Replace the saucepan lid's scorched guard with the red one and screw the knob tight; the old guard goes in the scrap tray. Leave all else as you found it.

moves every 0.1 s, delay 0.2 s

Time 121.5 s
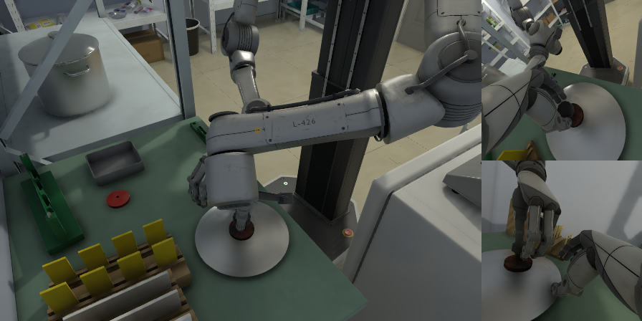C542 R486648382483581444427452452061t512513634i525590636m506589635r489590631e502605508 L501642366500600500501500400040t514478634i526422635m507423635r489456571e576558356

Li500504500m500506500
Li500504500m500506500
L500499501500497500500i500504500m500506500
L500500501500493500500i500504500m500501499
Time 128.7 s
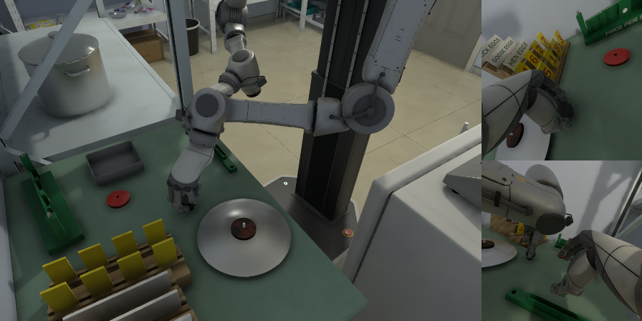C542 R478637431483581444427451452062t512512634i525590636m506589635r489590631e495604558 L469652386500600500547500588033t514480634i526431635m508431636r489453560e570601406

Lt500503500i500495500m500495500
L501499501t499504500i500489500m500488499r500502505
Lt499505500i500488500m499487499
Lt499506500i500488500m499488499r500501506
L501499500t499507500i499490500m499491500r500501506
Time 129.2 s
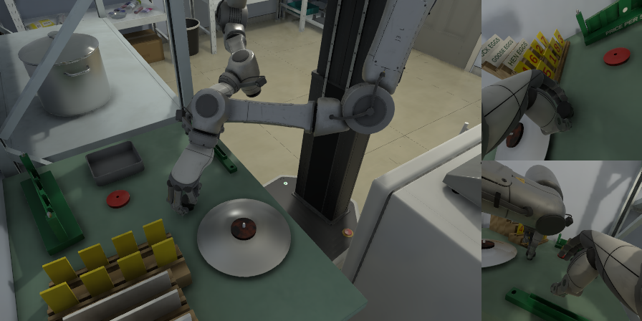C542 R478637431483581444427451452062t512512634i525590636m506589635r489590631e495604558 L469652386500600500547500588045t513483634i526423635m508422636r489454563e570601406

Lt499504500
Lt500501500r500501503
Lt500499500i500499500r500501502
hold
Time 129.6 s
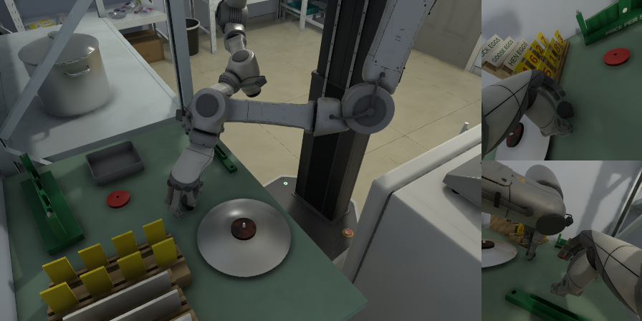C542 R478637431483581444427451452062t512512634i525590636m506589635r489590631e495604558 L469652386500600500547500588062t512489634i525411635m507410635r489457571e570601406

Lt500499500
L501498500
L501497500
L501495501
L501491501
L501486501
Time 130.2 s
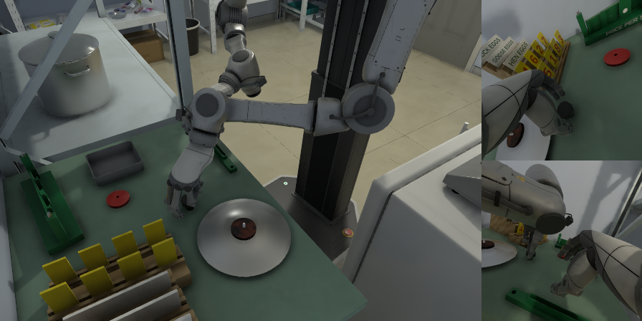C542 R478637431483581444427451452062t512512634i525590636m506589635r489590631e495604558 L469652385500600500547500588062t512488634i525411635m507410635r489457571e570601406

L501481500
L506479497498501503500
L516477492495504508500
L529482486492508512500e550502483
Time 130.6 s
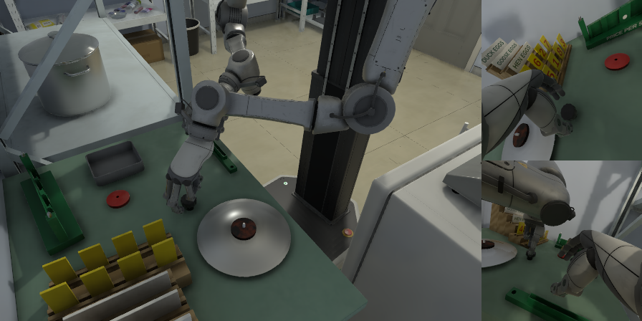C542 R478637431483581444427451452062t512512634i525590636m506589635r489590631e495604558 L469645385499600499547501588062t512488634i525411635m507410635r489457571e571601405

L540490481490511514500e567499480
L544497478491512510500e568493478
L544500477495513503500e557485474
L540503476500512494500e543478468
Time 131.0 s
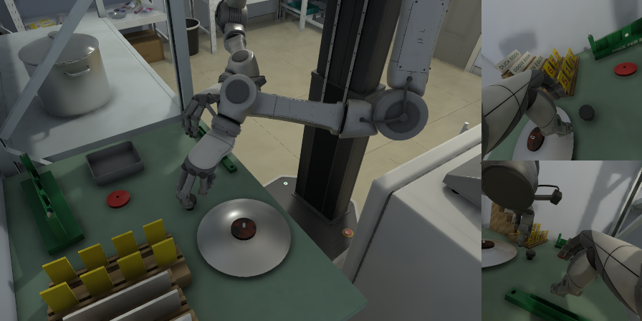C542 R478637431483581444427451452062t512512634i525590636m506589635r489590631e495604558 L481639378482598489556520581062t512488634i525411635m507410635r489457571e596601397

L535505476506511487500e527473463
L528504480508509485500e514473464
L521502486507507488500e507477471
L513501493505504492500
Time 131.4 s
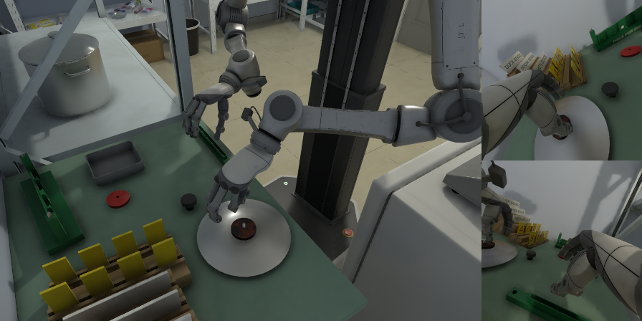C542 R479637431483581444427451452062t512512634i525590636m506589635r489590631e495604558 L497641368490599494570511570062t512488634i525411635m507410635r489457571e609590383

L506500498
hold
hold
hold
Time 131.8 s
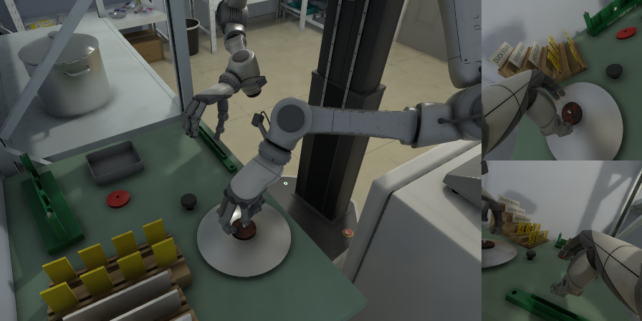C542 R479637431482581444427451452062t512512634i525590636m506589635r489590631e495605558 L502642365500600500575500567062t512488634i525411635m507410635r489457571e610587379

L500506501
L500513500500501500500
L500516500
L500514501500500500500
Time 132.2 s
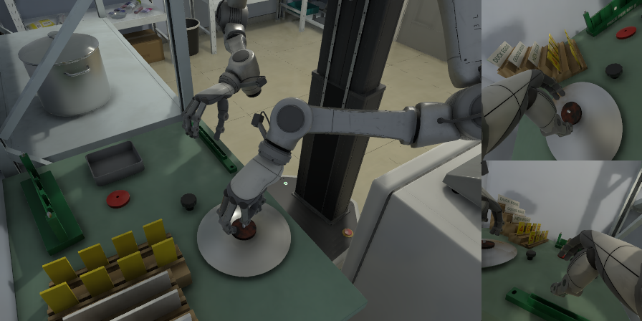C542 R479637431482581444427451452062t512512634i525590636m506589635r489590631e495605558 L502644365500600500575500567062t512488634i525411635m507410635r489457571e610588379

L501511501
L501509501
hold
hold
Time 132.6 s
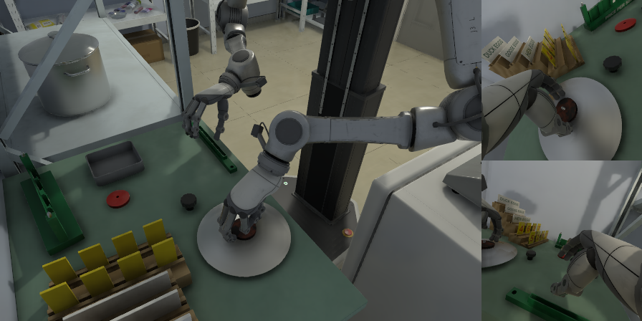C542 R479637431482581444427451452062t512512634i525590636m506589635r489590631e495605558 L502649365500600500575500566062t512488634i525411635m507410635r489457571e609589381

L500501501
hold
Lt500498500i500502500m500501500
Lt501495500i500505500m500504500
Lt501495500i500505500
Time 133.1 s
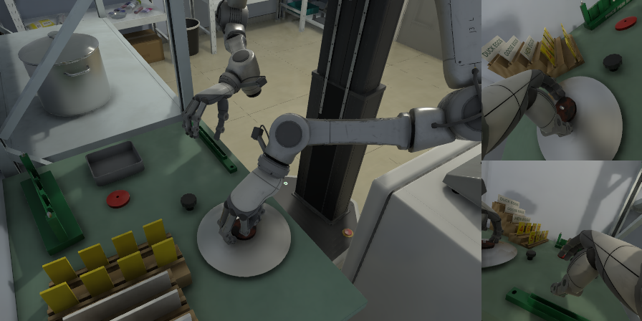C542 R479637431482581444427451452062t512512634i525590636m506589635r489590631e495605558 L502650365500600499575501566061t512488634i525411635m506411635r489457571e609589382

Lt501495500i500505500m500504501
Lt501495500i500505500m500504500
Li500505500m500504500
Lt500500501i500505500m500505500
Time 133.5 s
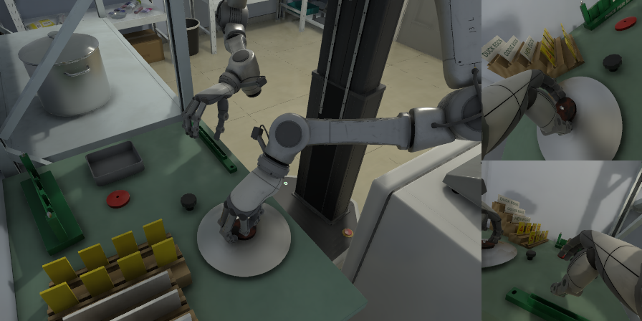C542 R479637431482581444427451452062t512512634i525590636m506589635r489590631e495605558 L502650365500600500575500566053t513485634i526416635m506416635r489457571e609589382

Lm500499500
Lt500498500i500499500m501500500
Lt501493499i500501500m500502500r500500499
Lt501489498i500503499m500504499r500500497
Lt501490499
Lt501491499i499505499m500505499r500500497
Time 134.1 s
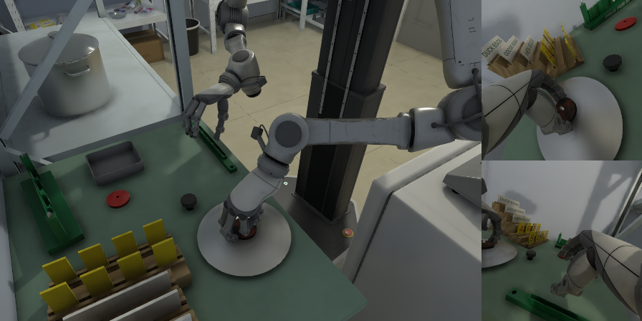C542 R479637431482581444427451452062t512512634i525590636m506589635r489590631e495605558 L502650365500600500575500566052t513485634i526418635m507417635r489457571e609589381

Lt500491499i499505500r500500497
hold
Lt501491500r500500497
Lt501490499r500499497
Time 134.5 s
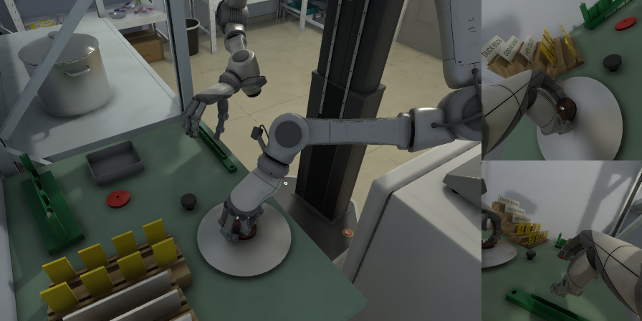C542 R479637431482581444427451452062t512512634i525590636m506589635r489590631e495605558 L502650365500600500575500566050t513484634i526418635m507417635r489457567e609589381

hold
L501501501t500491499r500499497
L501498501
L501490501
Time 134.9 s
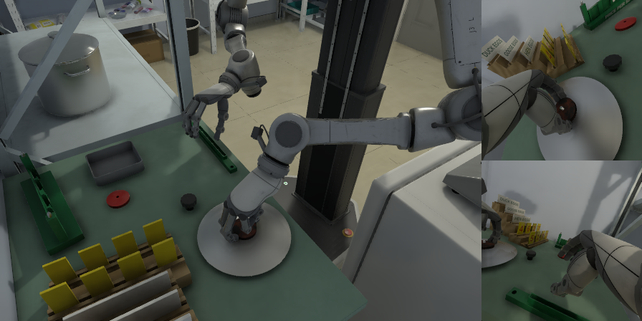C542 R479637431482581444427451452062t512512634i525590636m506589635r489590631e495605558 L502650365500600500575500566050t513484634i526418635m507417635r489456563e609589381

L500479501t500491499r500499499
L498469503499501500500
L496464505498502501500e498490488
L488465511497504505500e496494492
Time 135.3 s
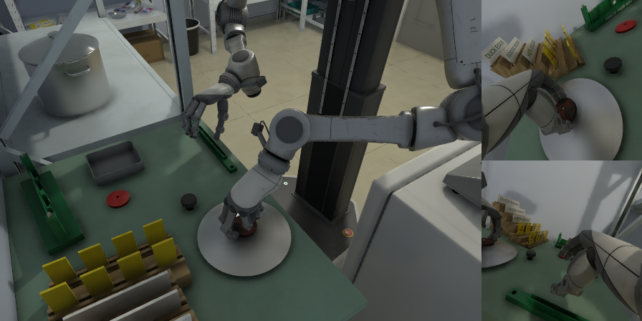C542 R479637431482581444427451452062t512512634i525590636m506589635r489590631e495605558 L502642365500600499575501566050t513484634i526418635m507417635r489454561e610588379

L479469517495506508500t500491499r500499499e492500499
L469477524492509512500t500491499e488508507
L463485528491511514500t500491499
L460492531491512515500t500491499
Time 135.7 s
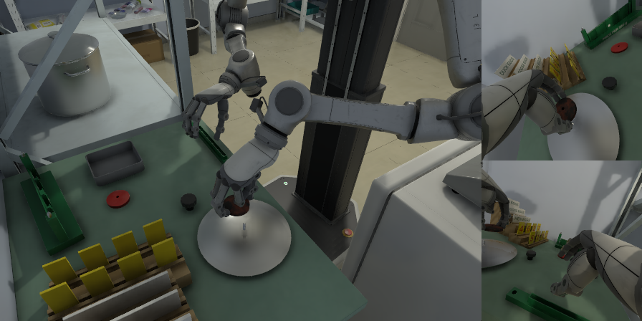C542 R479637431482581444427451452062t512512634i525590636m506589635r489590631e495604558 L495630370491599494579511561050t513484634i526418635m507417635r489454560e607587379

L459493531491512515500t500491499
L459495531492513512500t500491499e477513514
L458497531494513509500t500491499e471508509
L457498530496512505500t500491499e465503505
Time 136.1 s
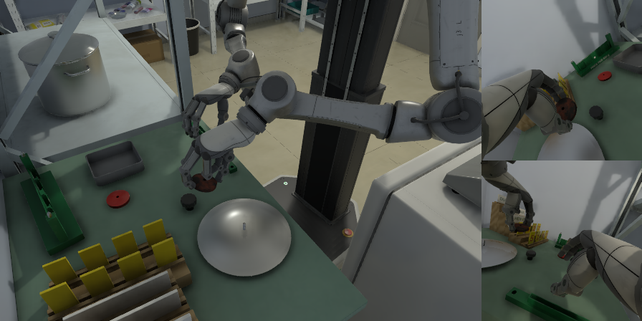C542 R478637431482581444427451452062t512512634i525590636m506589635r489590631e495605558 L477627382469594485583535543050t513484634i526418635m507417635r489453560e599594386

L456499530498512503500t500491499e461499502
L456500530499513501500t500491499e458496499
L456501529499513499500t500491499e456494498
L457502529499512498500t500491499e453490498
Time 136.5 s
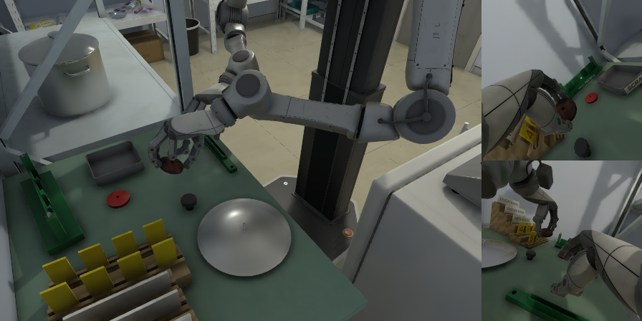C542 R478637431482581444427451452062t512512634i525590636m506589635r489590631e495604558 L458626395460591486587542526050t513484634i526418635m507417635r489453560e583594387

L456504529499512496500t500491499
L456507529500512494500t500491499
L457510528500512492500t500491499
L457511528500512491500t500491499
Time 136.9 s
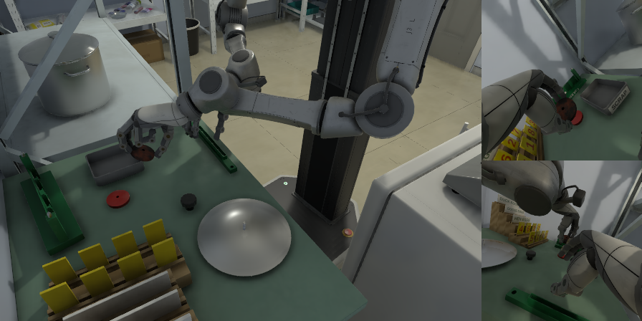C542 R478637431482581444427451452062t512512634i525590636m506589635r489590631e495604558 L439628408463592491592538509050t513484634i526418635m507417635r489453560e562589387

L457512528500512491500t500491499
L462517525500511491500t500491499
L469521520500509492500t500491499
L481522512t500491499
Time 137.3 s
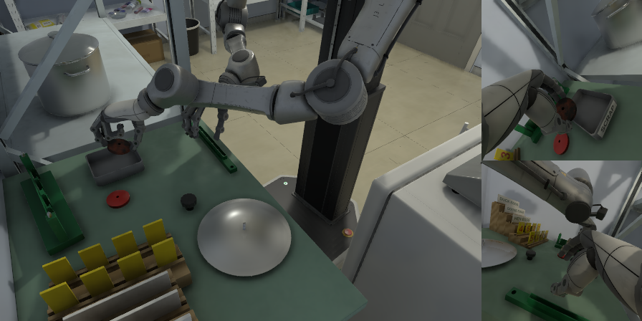C542 R478637431482581444427451452062t512512634i525590636m506589635r489590631e495605558 L421634420474596496596526492050t513484634i526418635m507417635r489453560e539578392

L493518505500502499500t500491499e486497515
L501511501t500491499
Lt500491499
Lt500491499
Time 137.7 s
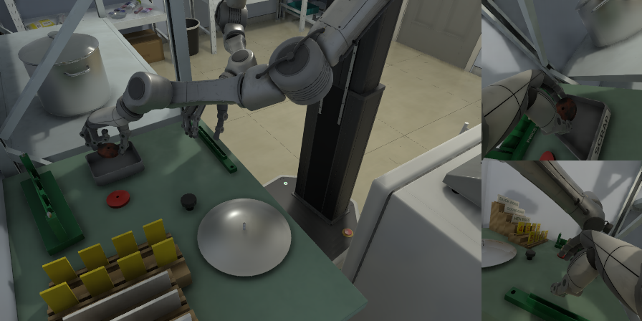C542 R478637432483581444427451452062t512512634i525590636m506589635r489590631e495605558 L414643424480598497597520485050t513484634i526418635m507417635r489453560e531576399

Lt500491499
Lt500491499
L501499500t500491499
R504499503 L502503500t500491499
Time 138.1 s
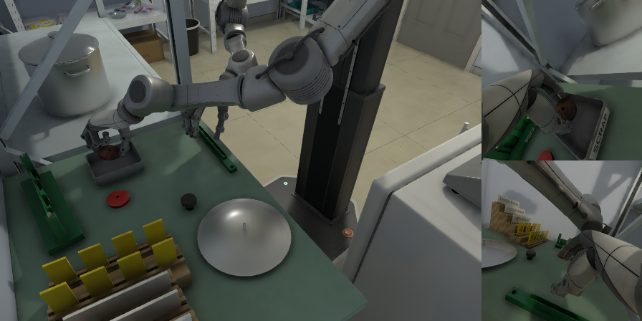C542 R478637431483581444427451452062t512512634i525590636m506589635r489590631e495605558 L414643424479598498597520486050t513484634i526418635m507417635r489453560e531576399

R509499507 L503510500501500500500t500491499
R515499511 L504515501t500491499
R520499515 L503516501t500491499
R520500516 L503515501t500491499
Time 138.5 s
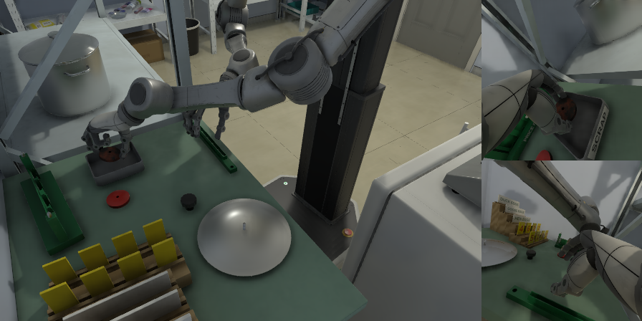C542 R481637433483581444427451452062t512512634i525590636m506589635r489590631e498604561 L414646424480598498597520486050t513484634i526418635m507417635r489453560e531577401

R516499512e506498510 L502514501t500491499
R510499507 L502509500t500491499
R504500503 Lt500491499
Lt500491499
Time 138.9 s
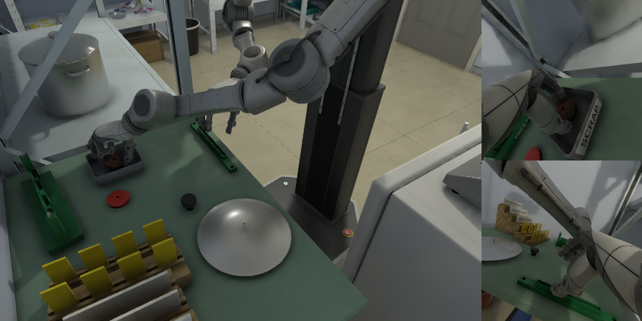C542 R488637439482581444427451453062t512512634i525590636m506589635r489590631e501604566 L415653425480598498597520486050t513484634i526418635m507417635r489453560e530579405

L501501499t500491499
Lt500491499
Lt500491499
Lt500495500i500502500m500502500
L501500500t500501500i500501500m500501500
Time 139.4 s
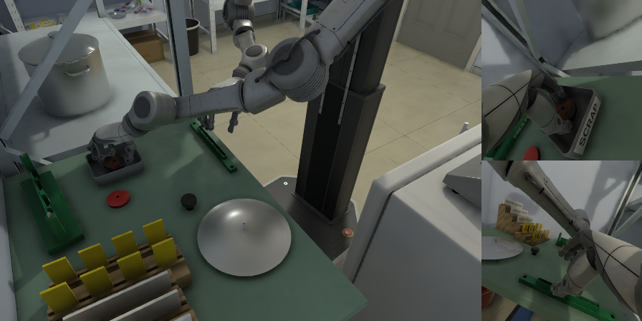C542 R488637439483581444427451452062t512512634i525590636m506589635r489590631e502604566 L415653425480598498597520486050t513484634i526418635m507417635r489453560e530579405

L501495500i500499500m500499500
L501486499t500501500
L502476498t500501500i500499500m500499500
L503469496i500498500m500498500r500500501
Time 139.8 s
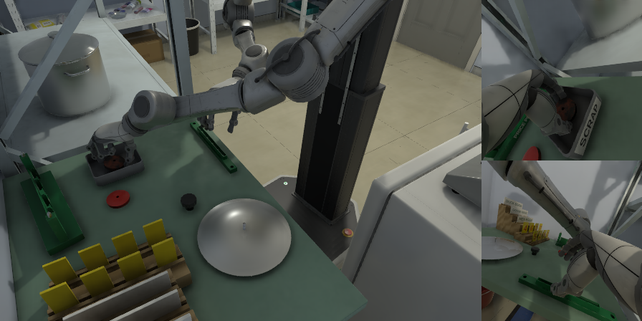C542 R488637439483581444427451452062t512512634i525590636m506589635r489590631e501604566 L415651425480598498597520486053t513486634i526417636m507416635r489453560e531579404

L506472487500499500500t499504500i500493500m500495500r500502505
L510482471499498499500t500502500i500494500r500503507
L513493459499497498500m500497500r500503507e510488472
L515499455500498498500r500501506e509486472
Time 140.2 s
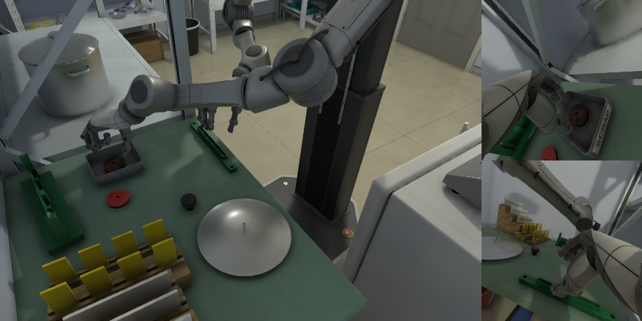C542 R488637439483581444427451452062t512512634i525590636m506589635r489590631e502604566 L417641418480598497597519487061t512488634i526411636m507412635r489456565e534575394

L514506458501498495500
L512514462502498489500
L508516470503498487500r500500501
L505512478502499489500
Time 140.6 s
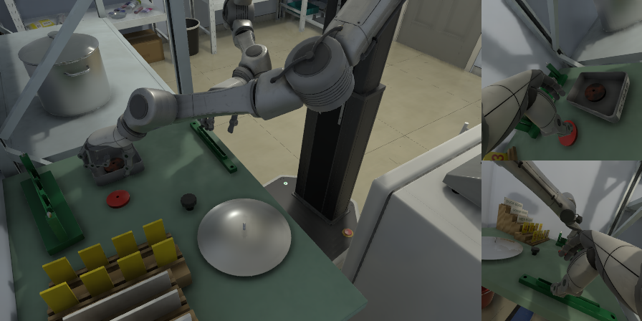C542 R488637439482581444427451452062t512512634i525590636m506589635r489590631e502604566 L422644400489599498599511491061t512488634i526411636m507411635r489457570e535568384

L503507488501499493500
hold
L503499500500500499500
hold
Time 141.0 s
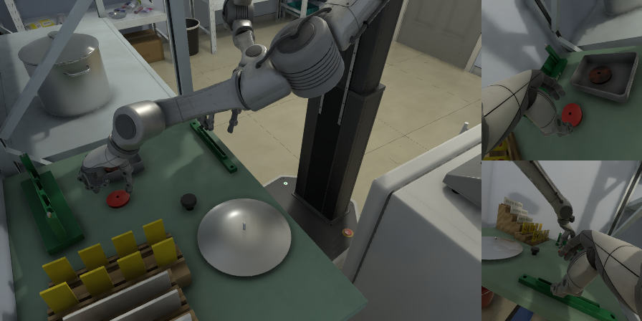C542 R488637439483581444427451452062t512512634i525590636m506589635r489590631e502604566 L424648394500600500600500492061t512488634i526411636m507411635r489457571e530562384

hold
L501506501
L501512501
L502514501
